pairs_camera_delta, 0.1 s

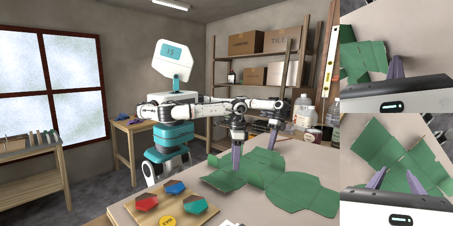R 295 228 818, 3 97 22, 23 -22 95, 70. L 587 208 1053, -27 96 -2, 73 22 64, 0. Base. Camera 502, -3 -98 -22

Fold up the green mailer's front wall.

R: position x=+24 y=+16 z=+22 rotation rx=-0.4 ry=-7.7 rz=-2.2 | L: position x=+0 y=+0 z=+0 rotation rx=+0.1 ry=+0.0 rz=+0.0 | base forward=+0 left=+0 turn_left=+0.0
